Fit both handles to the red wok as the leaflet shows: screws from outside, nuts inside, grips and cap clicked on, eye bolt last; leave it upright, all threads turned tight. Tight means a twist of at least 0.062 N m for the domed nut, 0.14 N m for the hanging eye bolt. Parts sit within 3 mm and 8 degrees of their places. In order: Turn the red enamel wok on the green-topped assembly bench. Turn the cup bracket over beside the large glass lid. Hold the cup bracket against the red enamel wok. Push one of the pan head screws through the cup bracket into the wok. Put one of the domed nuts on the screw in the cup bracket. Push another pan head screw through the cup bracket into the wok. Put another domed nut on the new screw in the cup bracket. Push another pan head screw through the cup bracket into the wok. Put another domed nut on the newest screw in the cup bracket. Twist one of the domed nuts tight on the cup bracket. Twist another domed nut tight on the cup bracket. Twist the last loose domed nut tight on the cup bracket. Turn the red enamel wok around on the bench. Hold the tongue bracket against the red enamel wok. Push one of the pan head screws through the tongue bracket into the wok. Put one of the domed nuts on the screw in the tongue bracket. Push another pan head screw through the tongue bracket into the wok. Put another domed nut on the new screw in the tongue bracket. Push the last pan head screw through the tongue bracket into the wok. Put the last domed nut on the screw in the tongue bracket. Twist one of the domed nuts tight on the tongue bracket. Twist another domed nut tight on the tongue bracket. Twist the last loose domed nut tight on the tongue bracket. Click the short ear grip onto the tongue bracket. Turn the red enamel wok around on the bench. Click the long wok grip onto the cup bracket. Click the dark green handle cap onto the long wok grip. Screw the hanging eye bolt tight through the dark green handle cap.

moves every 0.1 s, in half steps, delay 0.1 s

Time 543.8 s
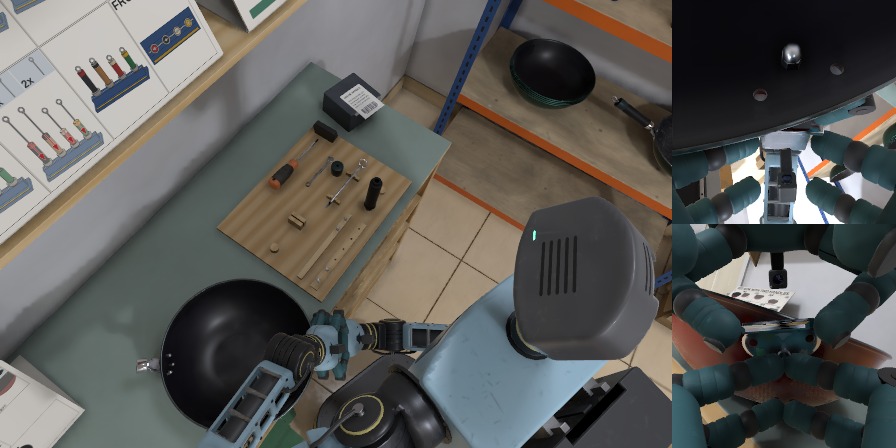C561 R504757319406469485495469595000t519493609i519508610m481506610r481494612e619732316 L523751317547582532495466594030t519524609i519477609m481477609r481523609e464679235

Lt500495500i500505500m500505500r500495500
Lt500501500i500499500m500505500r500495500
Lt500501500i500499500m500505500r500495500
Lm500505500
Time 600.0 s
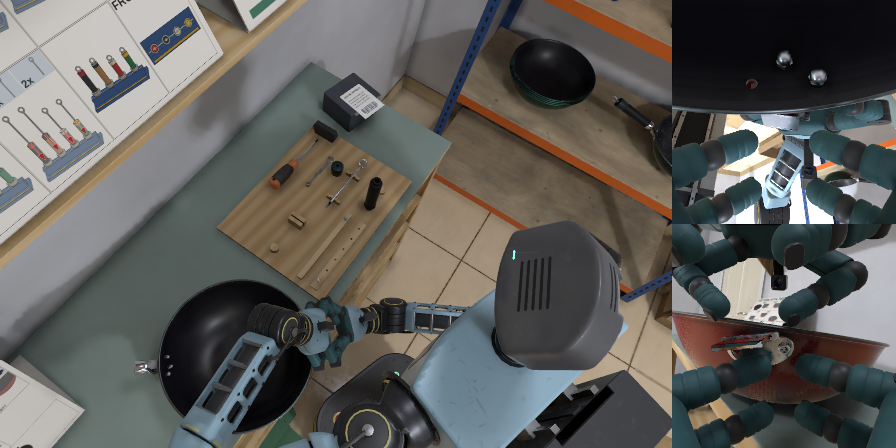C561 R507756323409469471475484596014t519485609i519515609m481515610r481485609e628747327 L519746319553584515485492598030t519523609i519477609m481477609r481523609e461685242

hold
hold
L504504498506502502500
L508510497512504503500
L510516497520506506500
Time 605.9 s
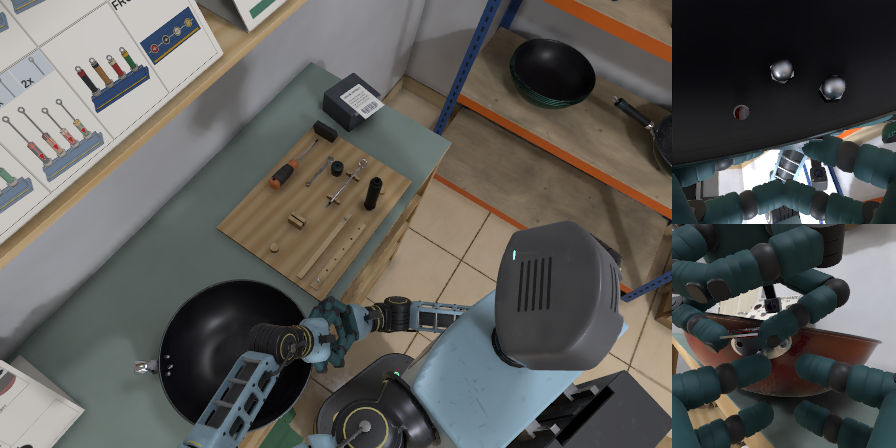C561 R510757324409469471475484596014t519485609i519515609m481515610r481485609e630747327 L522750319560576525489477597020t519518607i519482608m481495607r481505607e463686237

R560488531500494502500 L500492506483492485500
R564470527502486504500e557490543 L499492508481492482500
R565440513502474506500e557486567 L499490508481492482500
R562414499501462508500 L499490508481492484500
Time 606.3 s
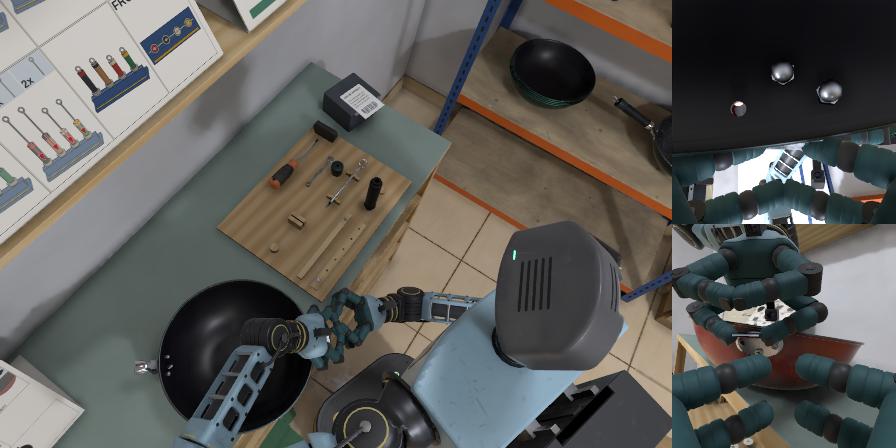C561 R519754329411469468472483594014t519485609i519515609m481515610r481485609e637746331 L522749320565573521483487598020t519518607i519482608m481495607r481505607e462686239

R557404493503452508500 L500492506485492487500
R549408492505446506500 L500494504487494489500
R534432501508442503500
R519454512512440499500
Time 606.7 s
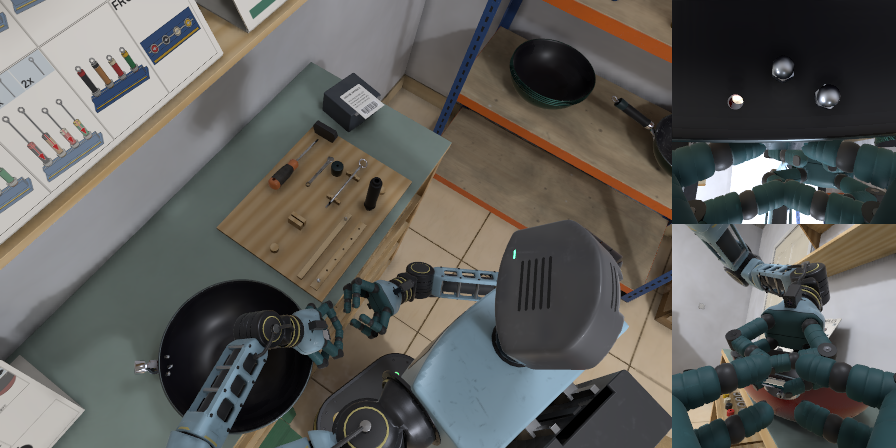C561 R528740328423467446450480584014t519485609i519515609m481515610r481485609e644743345 L521748321570569517479497598020t519518607i519482608m481495607r481505607e461687242

R506474521517442493500 L502498500
R500486526521442488500
R496492528523446484500
R494498528528448478500
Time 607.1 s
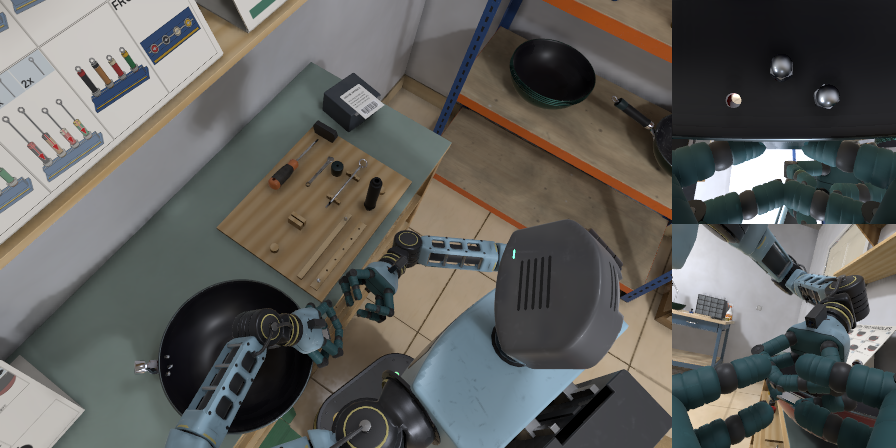C561 R529736330440474424428477565014t519485609i519515609m481515610r481485609e637740361 L521748321571569517479499598020t519518607i519482608m481495607r481505607e461687242

R494500530532452477500
R492500529536456473500
R492502529538462471500e426446574
R490502527543466469500
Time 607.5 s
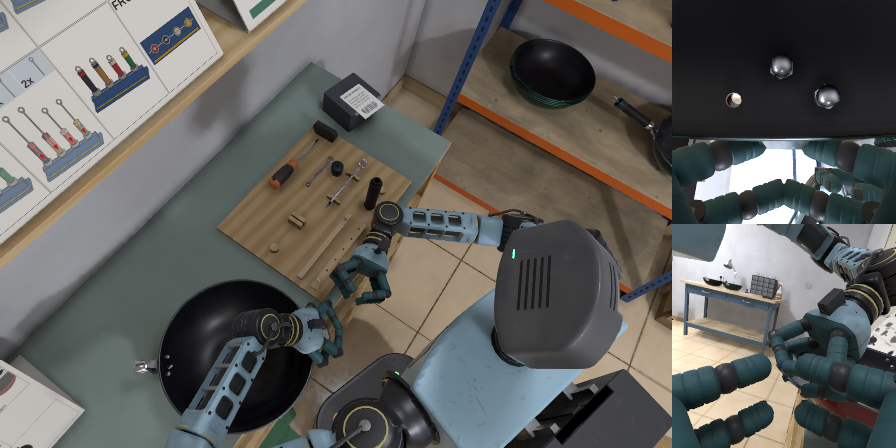C561 R528737334464496407409479536014t519485609i519515609m481515610r481485609e625735374 L521748321571569517479499598020t519518607i519482608m481495607r481505607e461687242

R490506527545470468500
R490506527547474466500
R490506527551480466500
R490506527553484466500
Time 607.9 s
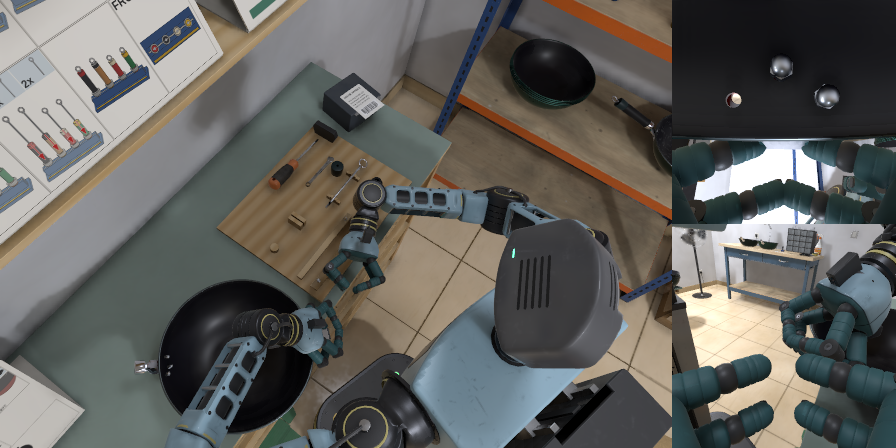C561 R527738339482524405402490516014t519485609i519515609m481515610r481485609e614726384 L521748321571569517479499598020t519518607i519482608m481495607r481505607e461687242

R488508527555490466500
R488510527555494466500
R488510525557498468500
R490510525559502471500
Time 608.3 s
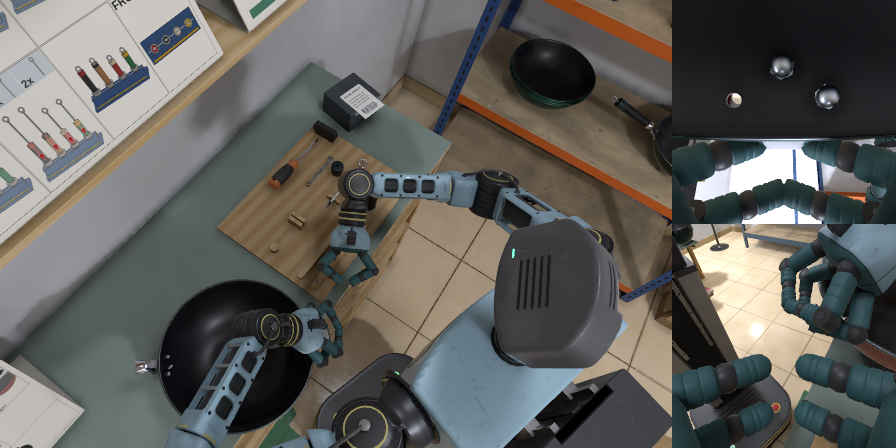C561 R525741343495553415401506509014t519485609i519515609m481515610r481485609e605716390 L521748321571569517479499598020t519518607i519482608m481495607r481505607e461687242

R488512523558506473500
R488512525560510475500
R488514523560514477500
R488516525562516479500e457444507
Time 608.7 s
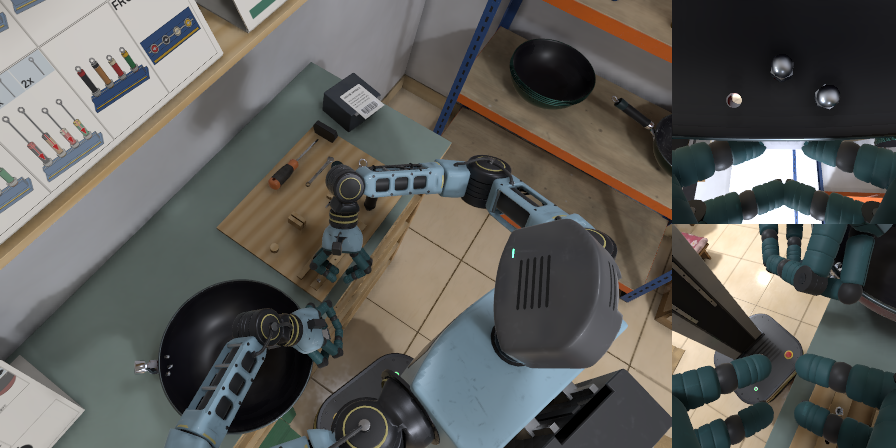C561 R522743348503577437403517516014t519485609i519515609m481515610r481485609e597708392 L521748321571569517479499598020t519518607i519482608m481495607r481505607e461687242

R488516523562518483500
R486518525561522485500 Li500515490
R484522525561524487500
R482528527563528491500
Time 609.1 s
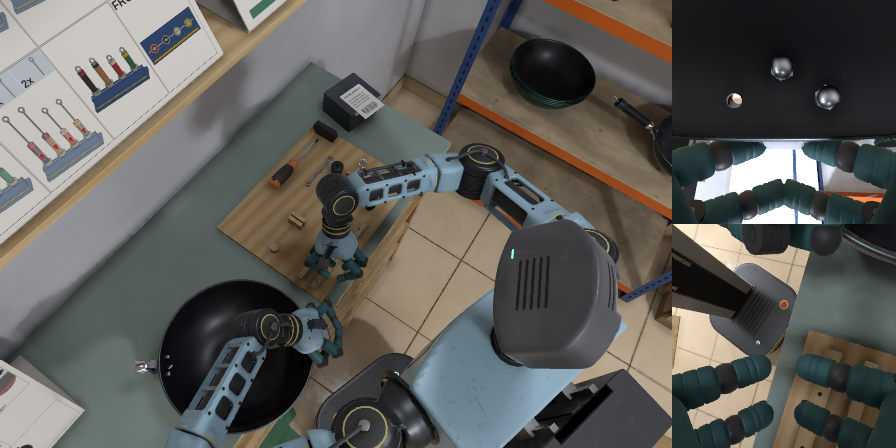C561 R520746352507592461406519530014t519485609i519515609m481515610r481485609e591700393 L521748321571569517479499598020t519518607i519482608m481495607r481505607e461687242

R480534528563528495500
R480534528560528497500
R482530525552526500500
R486524519542520501500
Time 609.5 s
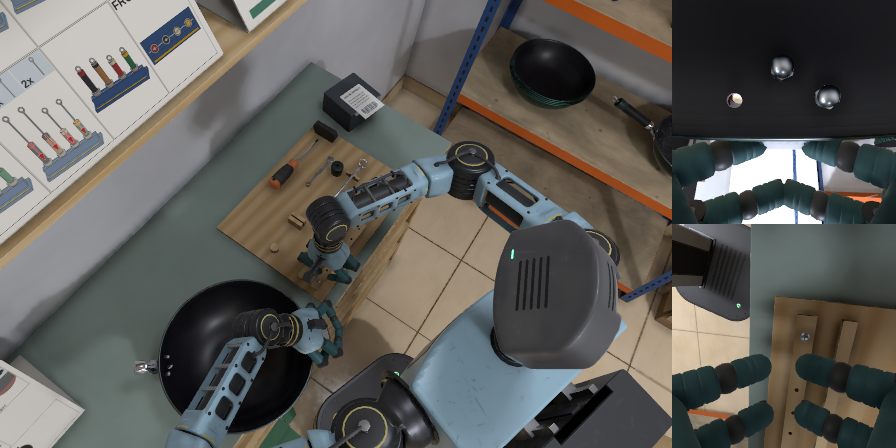C561 R516752358508600497414509551014t519485609i519515609m481515610r481485609e584695390 L521748321571569517479499598020t519518607i519482608m481495607r481505607e461687242

R493514511526514502500
R500508506514506501500
hold
hold
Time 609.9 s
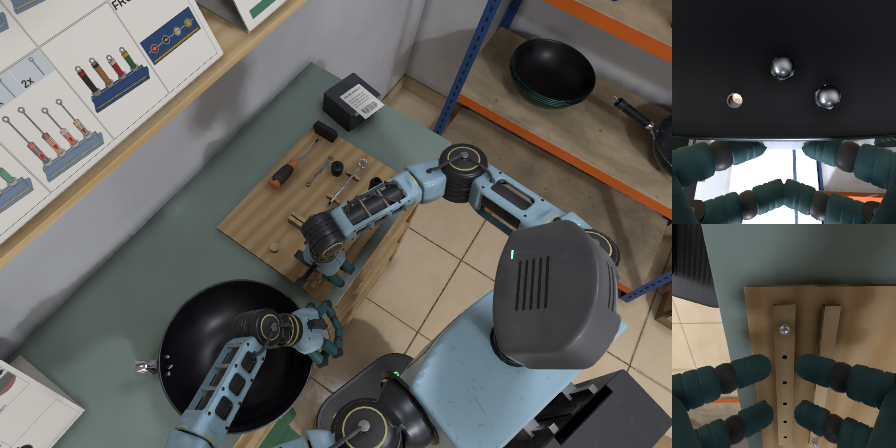C561 R515755360508599511419500558014t519485609i519515609m481515610r481485609e579694387 L521748321571569517479498598020t519518607i519482608m481495607r481505607e461687242

R502498498
R502498498
hold
hold
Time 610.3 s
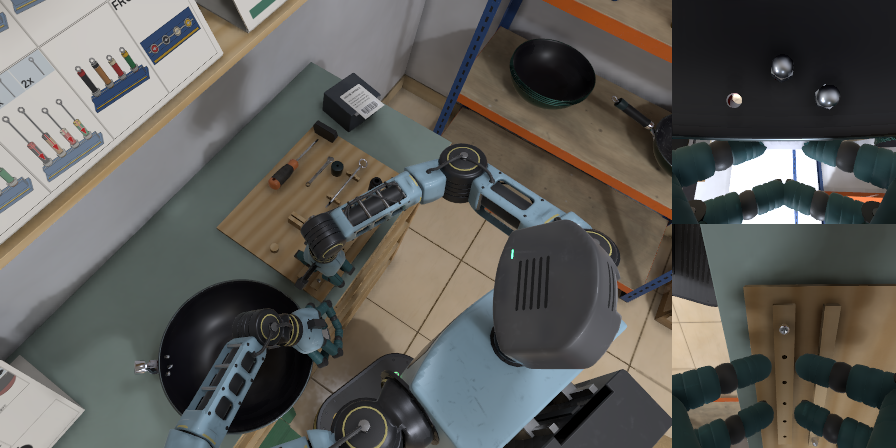C561 R515755360508599512418500558014t519485609i519515609m481515610r481485609e579694387 L521748321571569517479498598020t519518607i519482608m481495607r481505607e461687242

L504498498
L504496496
hold
hold
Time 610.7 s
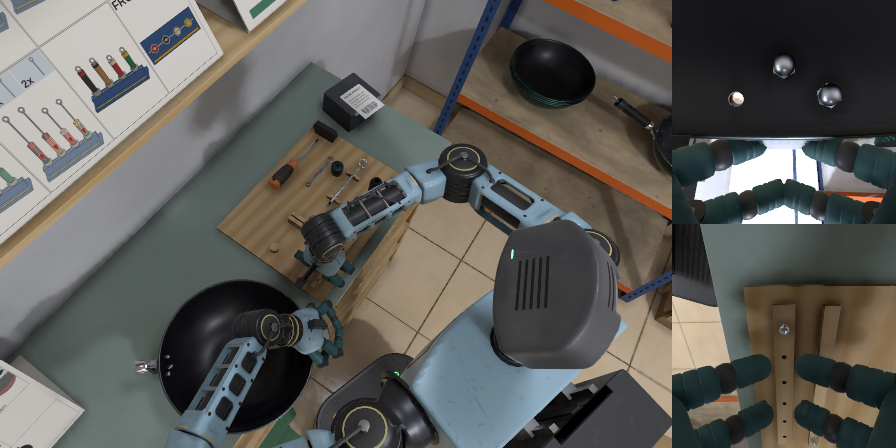C561 R515755360508599512418500558014t519485609i519515609m481515610r481485609e579694387 L521748321571569517479499598020t519518607i519482608m481495607r481505607e461687242

hold
hold
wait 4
L502498498
hold
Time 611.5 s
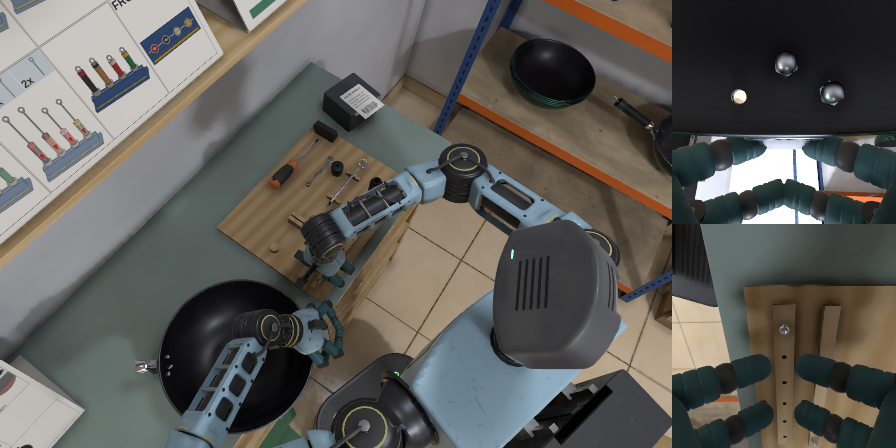C561 R515755360508599512418500558014t519485609i519515609m481515610r481485609e579694387 L521747321571569517479499598020t519518607i519482608m481495607r481505607e461687242

hold
hold
R502508500
R502518500
R504534500
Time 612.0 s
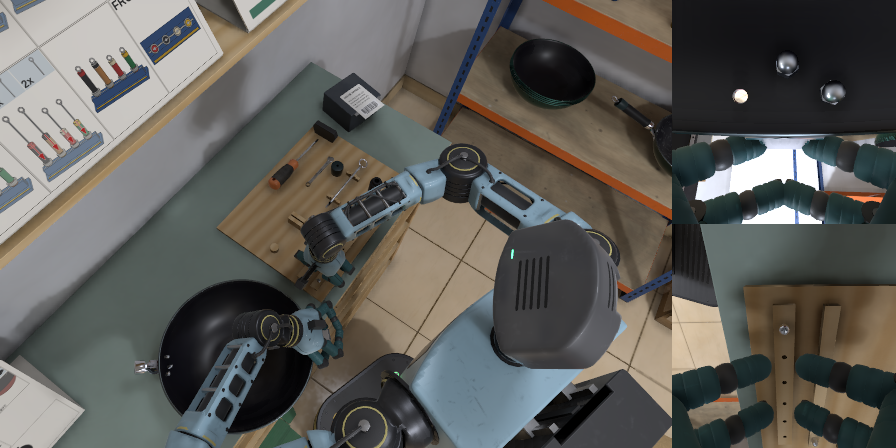C561 R515755360508599512418500558014t519485609i519515609m481515610r481485609e579694387 L521747320571569516479498598020t519518608i519482608m481495607r481505607e461687241

R504546500
R504550500
R502544500
R502532498
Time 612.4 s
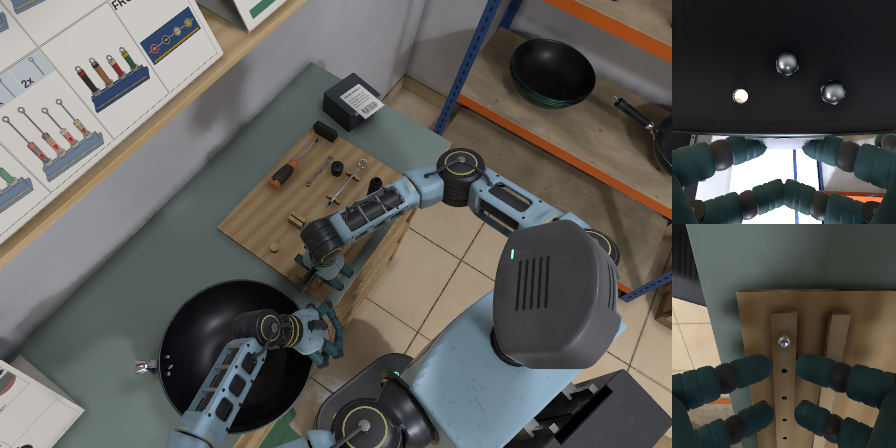C561 R515762360508599512418500558014t519485609i519515609m481515610r481485609e579697386 L521747320571569516479498598020t519518608i519482608m481495607r481505607e461687241

R502520498
hold
hold
hold
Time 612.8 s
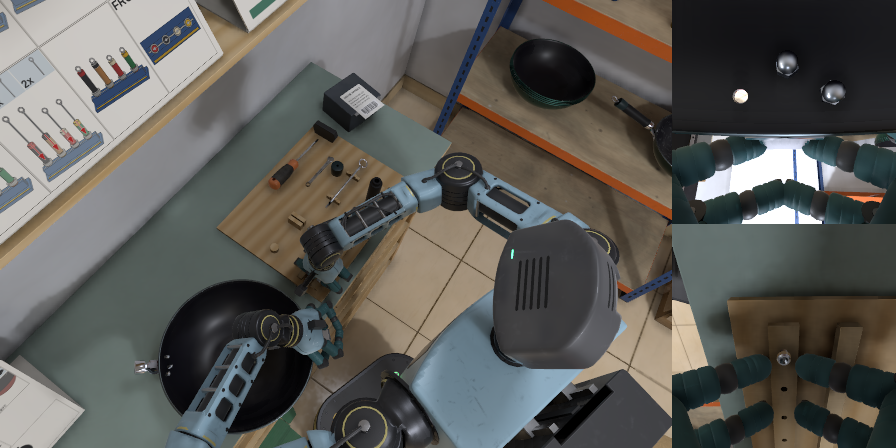C561 R515766360508599512418500558014t519485609i519515609m481515610r481485609e579699385 L521747320571569516479498598020t519518608i519482608m481495607r481505607e461687241

hold
Rt500505500i500495500m500495499r500505500
hold
Rt500505500i500495500m500495500r500505500
Rt500505500i500495500m500495500r500505500
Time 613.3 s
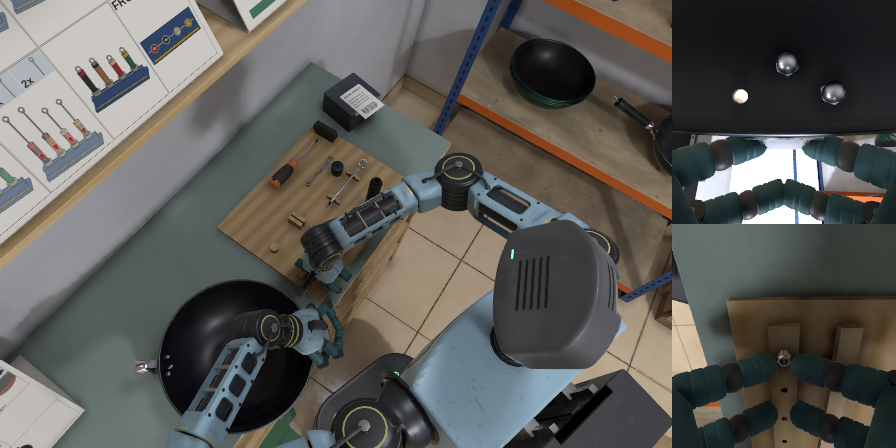C561 R515766360508599512418500558006t519489609i519511609m481511609r481489609e579699385 L521747320571569516479499598020t519518608i519482608m481495607r481505607e461687241

Rt500505500i500495500m500495500r500505500
Rt500503500i500497500m500495500r500505500
Ri500498499m500498499r500502499
Rt500502498i500496497m500497497r500503497
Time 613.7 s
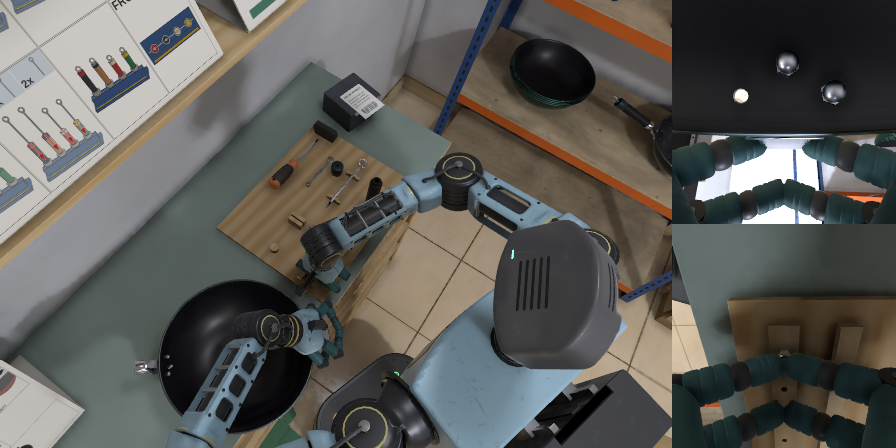C561 R515766360508599512418500558000t519493609i519508609m481507609r481493610e579699385 L521747320571569517479498598020t519518608i519482608m481495607r481505607e461687241

Ri500495496m500496496r500504496
R502502500500502500500t500503497i500494496r500505496
R502500500
Rt500504498
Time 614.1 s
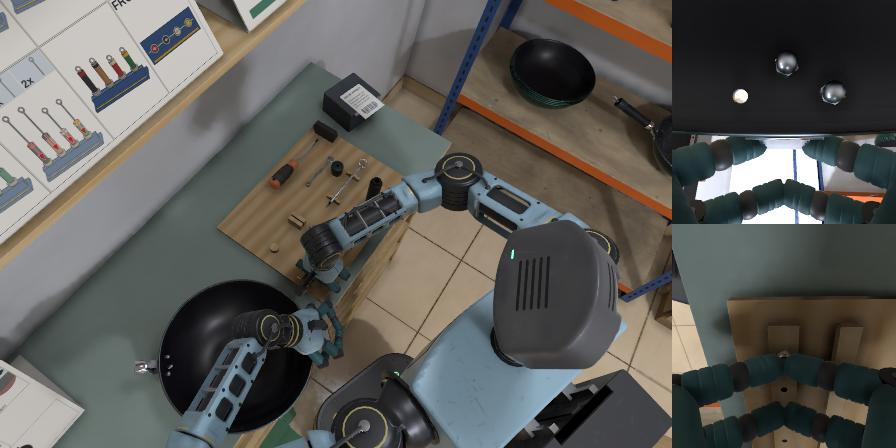C561 R515766360508599511419500558000t519492609i519508609m481506608r481494608e579699385 L521747320571569516479498598020t519518608i519482608m481495607r481505607e461687241

R504498500
R504494500
R504492500
R502490500
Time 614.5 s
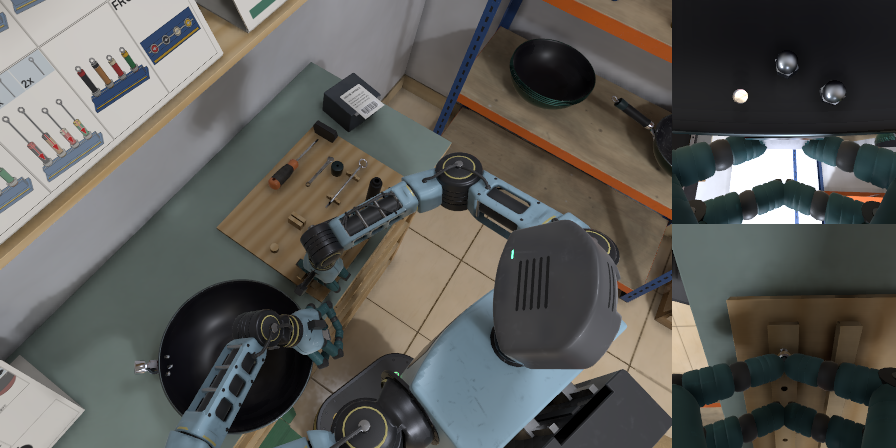C561 R515766360508599511419500558000t519493609i519508609m481506608r481494608e579699385 L521747320571569516479499598020t519518608i519482608m481495607r481505607e461687241

R502488498
R502484498
R502480498
R502476500e498482504
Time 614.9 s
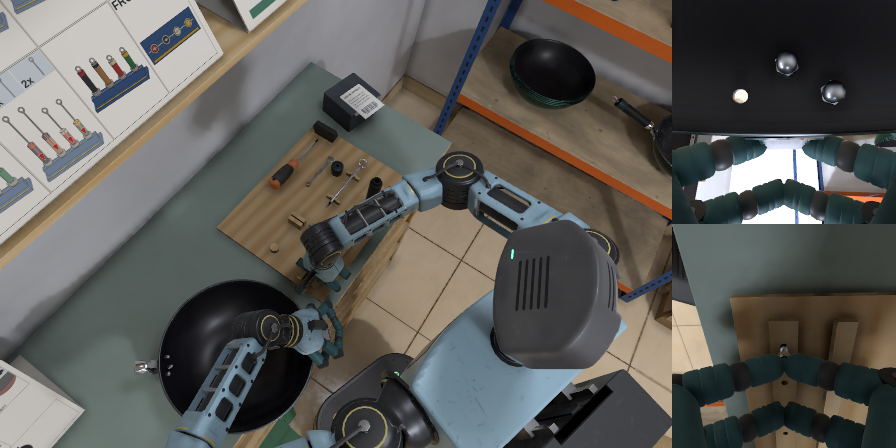C561 R515764360508599511419500558000t519493609i519508609m481506608r481494608e579698386 L521747320571569516479499598020t519518608i519482608m481495607r481505607e461687241

R502472500
R502474500
R502478500
hold
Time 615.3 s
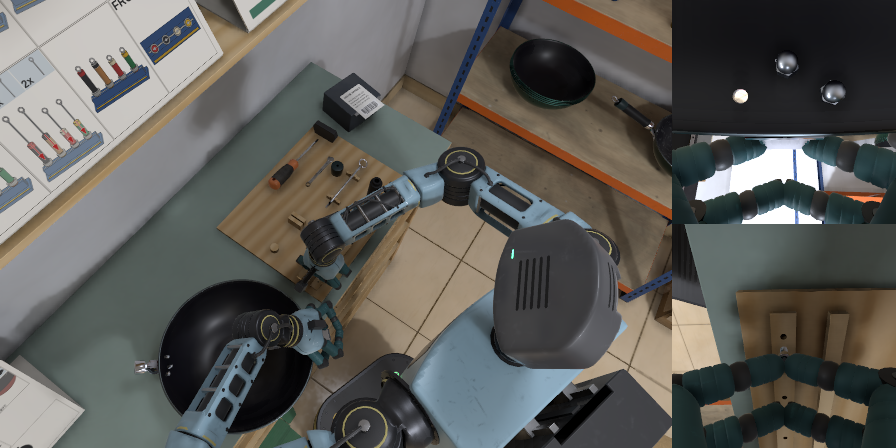C561 R515760360508599511419500558000t519493609i519508609m481506608r481494608e579696386 L521747320571569517479499598020t519518608i519482608m481495607r481505607e461687241

hold
hold
R504498498
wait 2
Rt500503498m500498501r500502501
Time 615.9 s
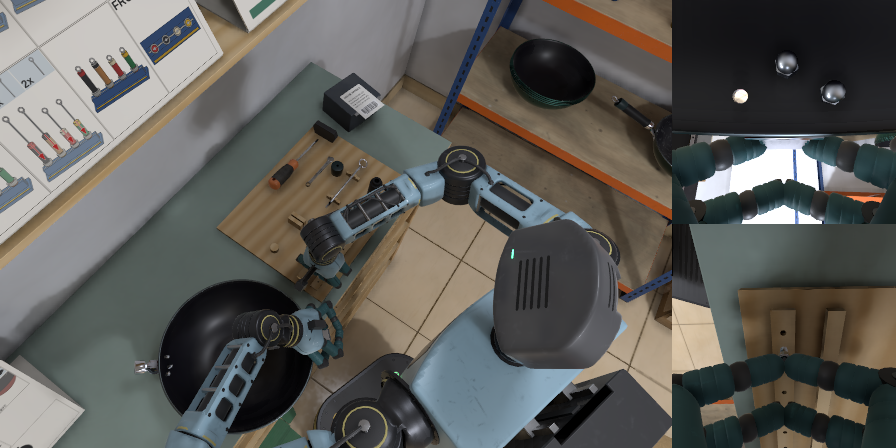C561 R515759360508599511419500558000t519493609i519508609m481506608r481494608e579695387 L521747320571569516479499598020t519518608i519482608m481495607r481505607e461687241

hold
hold
Rr500502500
Rr500502501
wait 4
R504498496494498505500
R507496491485498513500
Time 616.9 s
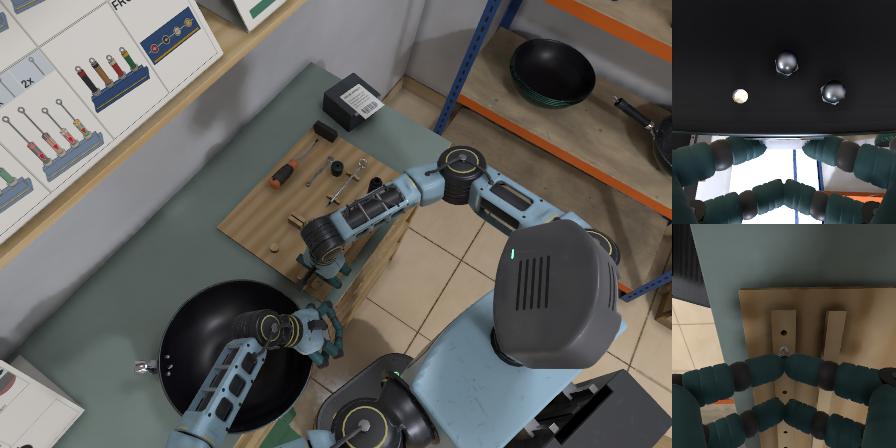C561 R515759360508599511419500558000t519493609i519508609m481506611r481493612e579695387 L521747320571569516479499598020t519518608i519482608m481495607r481505607e461687241

R511494483472496522500
R514492477463496531500
R516492475459496537500
R516492473457498539500
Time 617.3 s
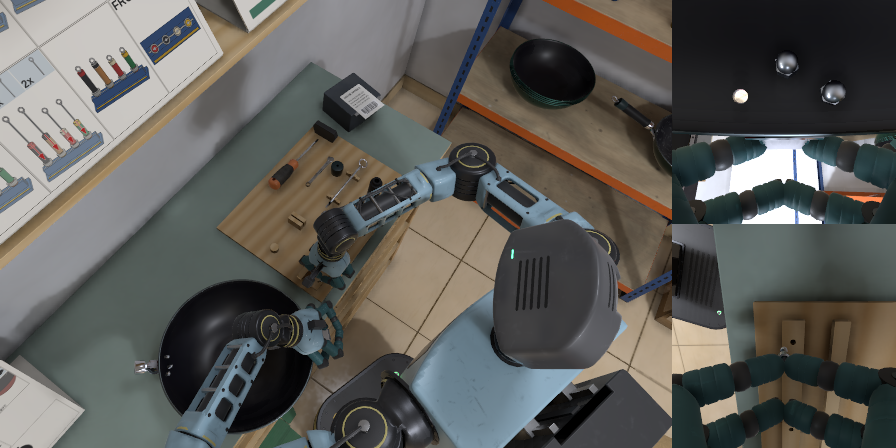C561 R516758357496600497418498557000t519493609i519508609m481506611r481493612e586697391 L521747320571569517479498598020t519518608i519482608m481495607r481505607e461687241

R516492473455498540500
R516492471455500540500
R516492471455502540500
R516494471457504541500
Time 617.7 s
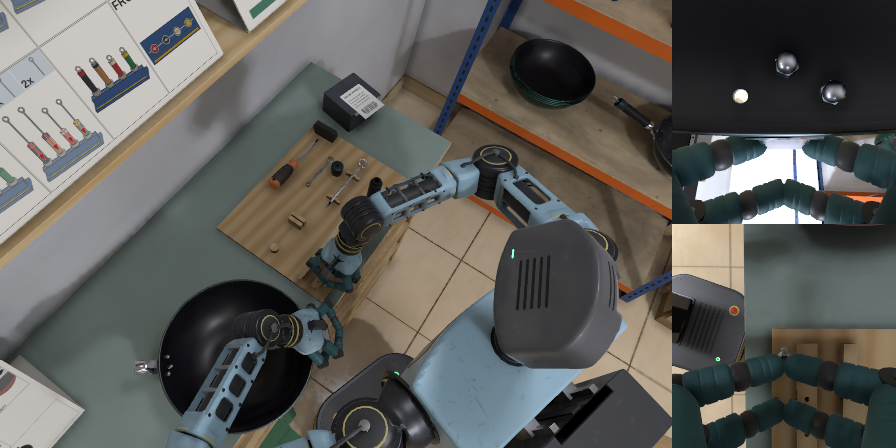C561 R517757353477594476418495557000t519493609i519508609m481506611r481493612e601703395 L521747320571569517479498598020t519518608i519482608m481495607r481505607e461687241

R516494471457506541500e595538498
R516496471456508543500
R517494469456510543500
R517496467456512543500
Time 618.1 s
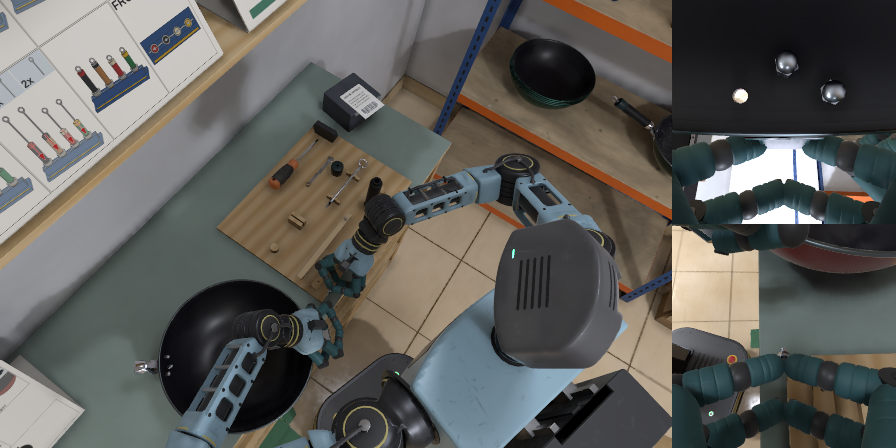C561 R519755347454576454422490562000t519493609i519508609m481506611r481493612e616710395 L521747320571569517479498598020t519518608i519482608m481495607r481505607e461687241

R517496467456514543500
R515496467456518543500
R515496467459520541500
R515496465459522541500
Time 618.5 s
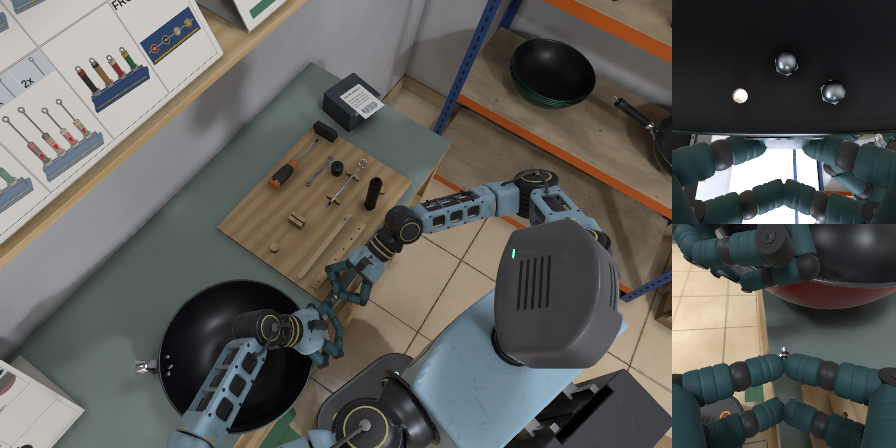C561 R521754342436551443429489570000t519493609i519508609m481506611r481493612e629717391 L521747320571569517479499598020t519518608i519482608m481495607r481505607e461687241

R515496465461526541500
R515496465461528539500
R515498463461530539500
R513498463463532537500
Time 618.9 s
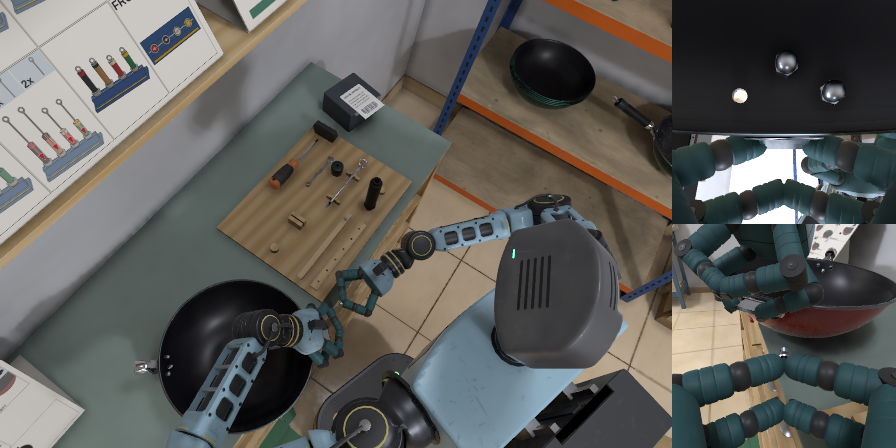C561 R523753337422526443440491579000t519493609i519508609m481506611r481493612e640725381 L521747320571569516479499598020t519518608i519482608m481495607r481505607e461687241

R513498463463536537500
R513496463463538535500
R515496463465540535500
R513496463465542533500
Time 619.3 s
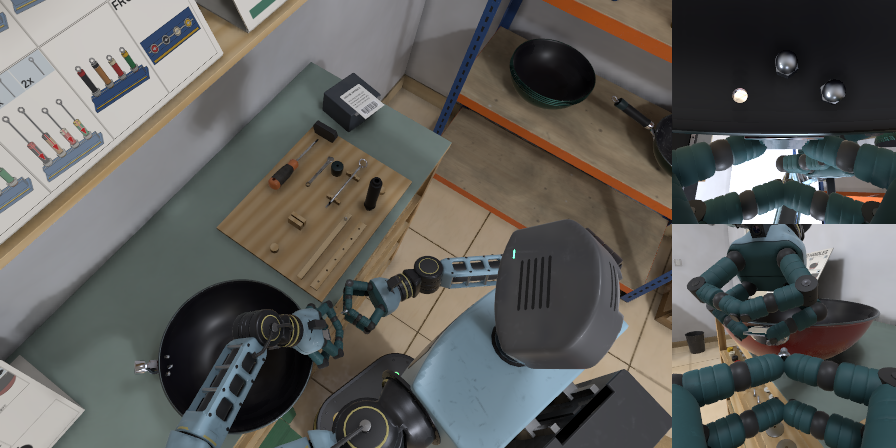C561 R524751331409496458458499591000t519493609i519508609m481506611r481493612e649737358 L521747320571569516479499598020t519518608i519482608m481495607r481505607e461687241

R513498463467544531500
R509498463470544528500
R497504462474538522500
R483512461483528517500
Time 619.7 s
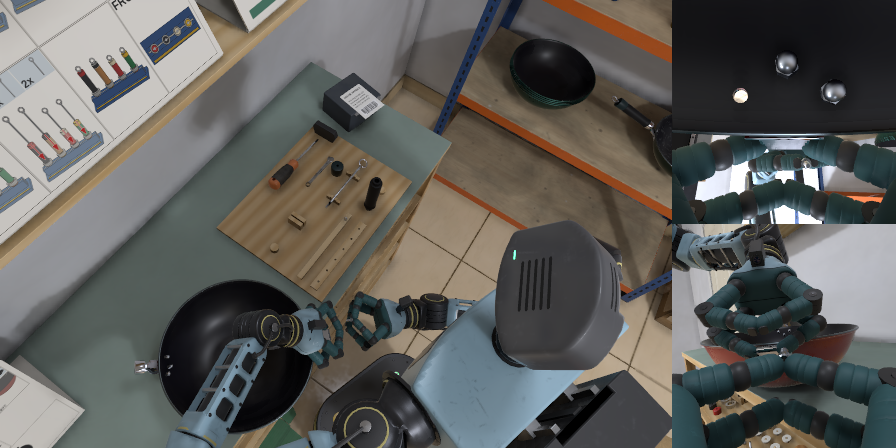C561 R526750326405475482479511597000t519493609i519508609m481506611r481493612e650741326 L521747320571569516479499598020t519518608i519482608m481495607r481505607e461687242

R469520457489516509500
R459524459e447506462
R453526458
R451528458
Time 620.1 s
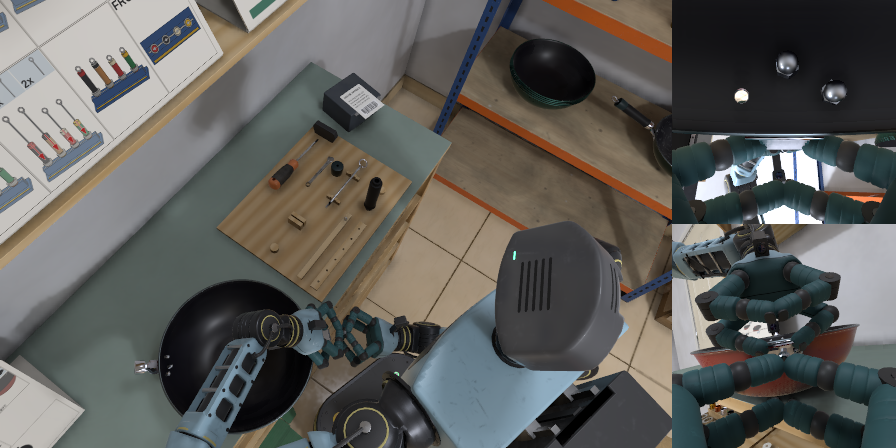C561 R521753319405469493487516598000t519493609i519508609m481506611r481493612e643740310 L521747320571569516479498598020t519518608i519482608m481495607r481505607e461687242

R459524463
R468520469
R481512482
hold
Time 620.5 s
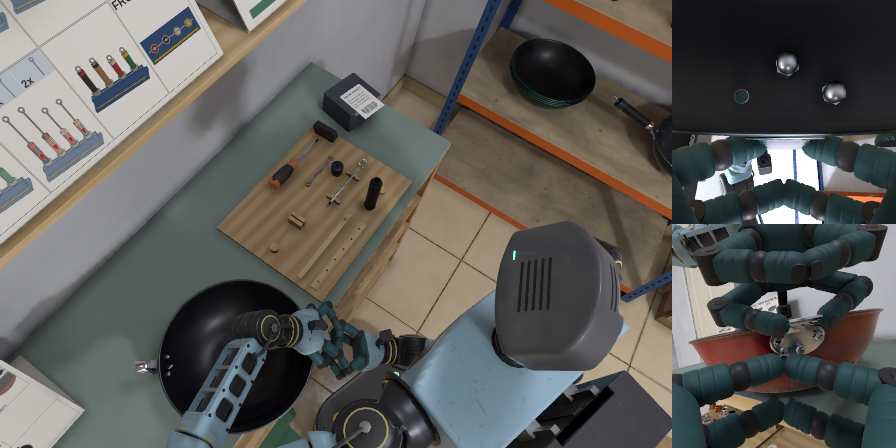C561 R514757313405469493488516598000t519493609i519508609m481506611r481493612e635741308 L521747320571569517479498598020t519518608i519482608m481495607r481505607e461687242

hold
hold
R500496498
R496492498
R488488497500498500500
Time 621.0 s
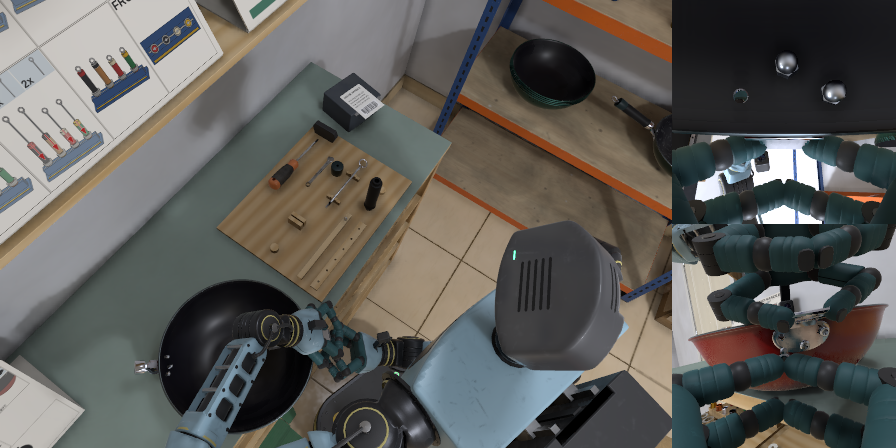C561 R513758313405469493487516598000t519493609i519508609m481506611r481493612e633741307 L521747320571569517479498598020t519518608i519482608m481495607r481505607e461687242

R484486497
R482488497
R484492497
R488496497
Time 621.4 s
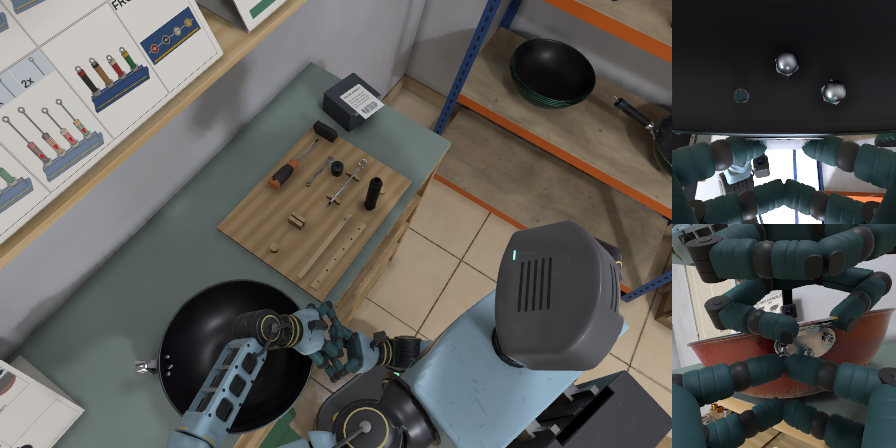C561 R511756312405469492487516598000t519493609i519508609m481506611r481493612e632741307 L521747320571569517479498598020t519518608i519482608m481495607r481505607e461687242

hold
R498498500
hold
hold
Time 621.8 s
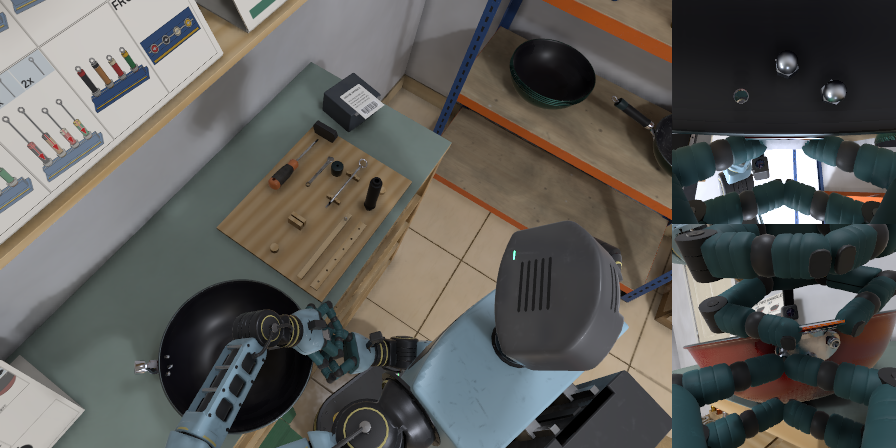C561 R509756312405469492486516598000t519493609i519508609m481506611r481493612e631742307 L521747320571569517479498598020t519518608i519482608m481495607r481505607e461687242

R498500500
R494502500
R492500499
hold
R496498500
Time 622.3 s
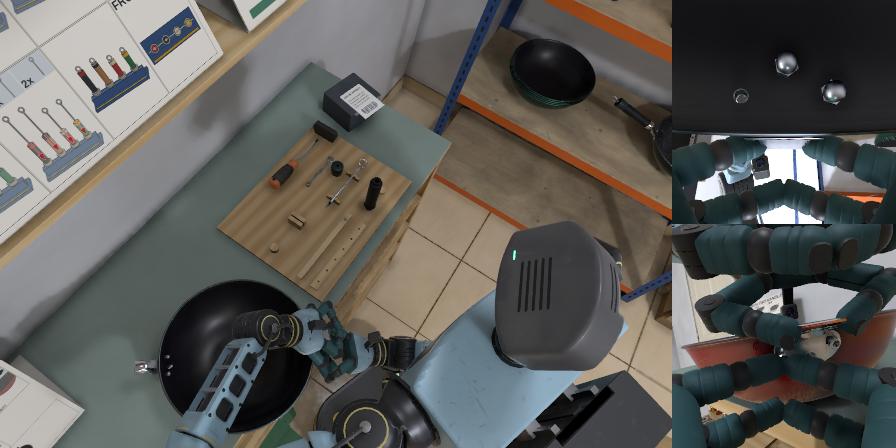C561 R508756312405469492486516598000t519493609i519508609m481506611r481493612e630742307 L521747320571569517479498598020t519518608i519482608m481495607r481505607e461687242

R498498500
R498498500
R498496500
R498496500
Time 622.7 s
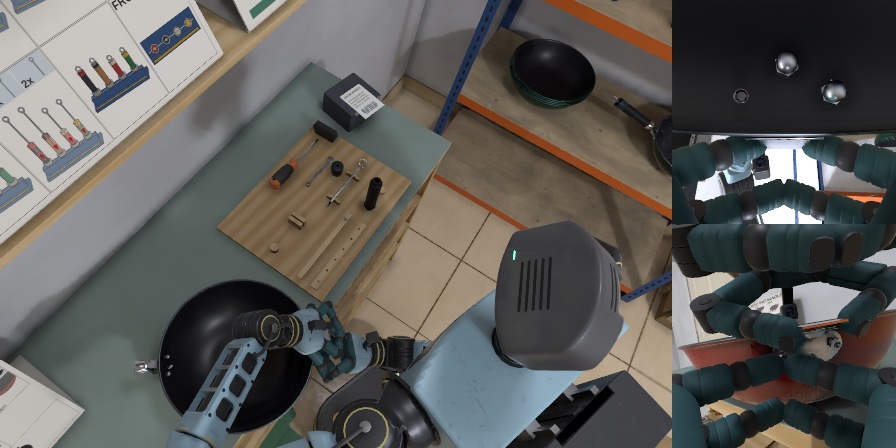C561 R507756312405469492486516598000t519493609i519508609m481506611r481493612e629742307 L521747320571569517479498598020t519518608i519482608m481495607r481505607e461687242

R498496500
R498498500
R496498500
R496496500
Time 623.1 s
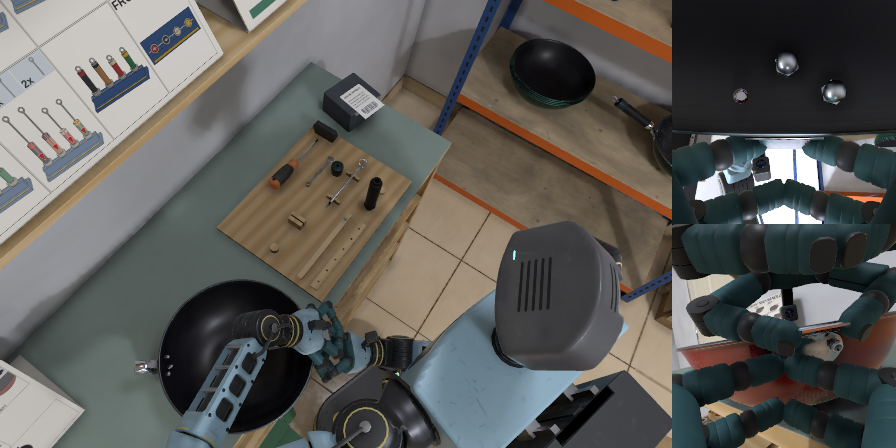C561 R506755312405469492486516598000t519493609i519508609m481506611r481493612e628742308 L521747320571569517479498598020t519518608i519482608m481495607r481505607e461687242

R496496500
hold
hold
hold
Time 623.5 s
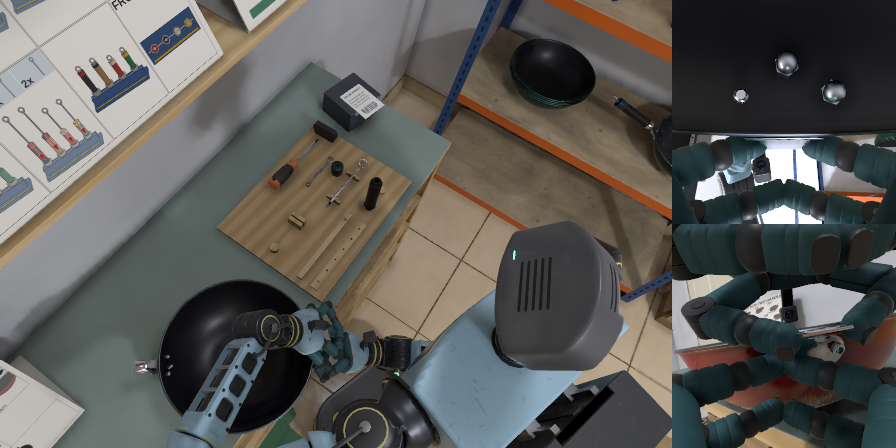C561 R505755312405469492486516598000t519493609i519508609m481506611r481493612e628742308 L521747320571569517479498598020t519518608i519482608m481495607r481505607e461687242

Lt500493496i500511493m500509493r500491493
Lt500498499i500504498m500503498r500497498
Lt500501500i500499500m500499500r500501500
Lt500503500i500497500m500497500r500503500
Lt500504500i500496500m500495499r500505499
Lt500505501i500494501m500486501r500514501
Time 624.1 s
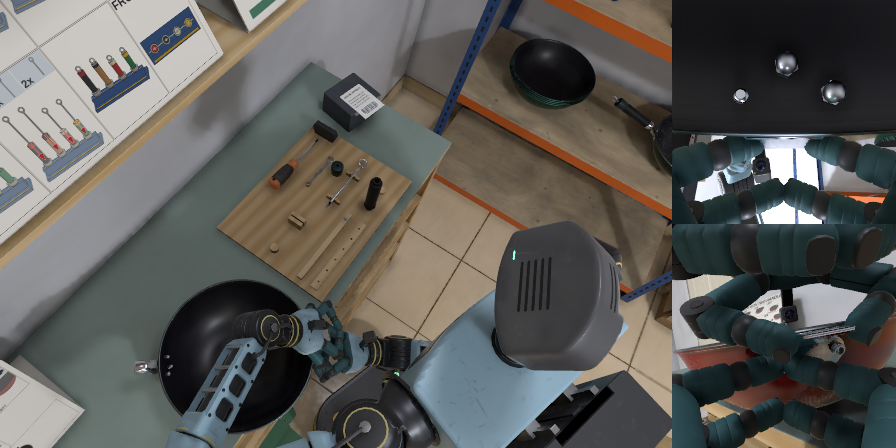C561 R505755312405469492486516598000t519493609i519508609m481506611r481493612e628742308 L521747320571569517479498598023t519520608i519481608m481494608r481507608e461687242

Li500496501
Lt500500501i500500501m500489502r500510502
Lt500498500i500502500r500505501
hold
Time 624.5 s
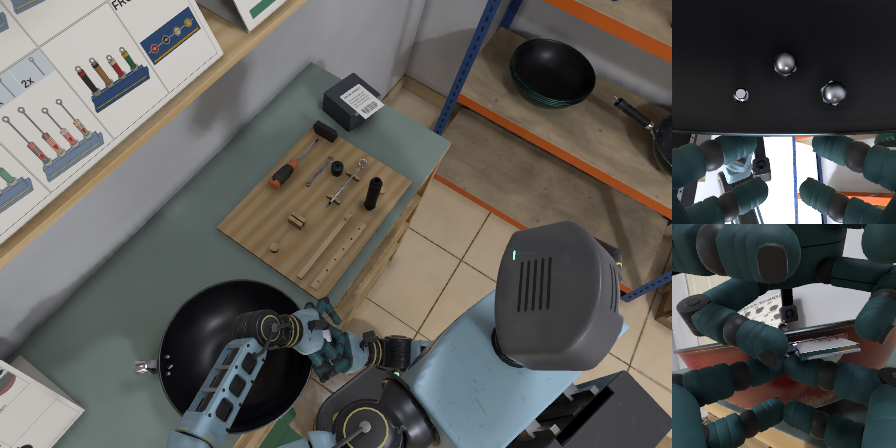C561 R505755312405469492486516598000t519493609i519508609m481506611r481493612e628742308 L521747320571569517479498598032t519524609i519476609m481481609r481519608e461687242

hold
Lr500501500
L502498500
L498494500
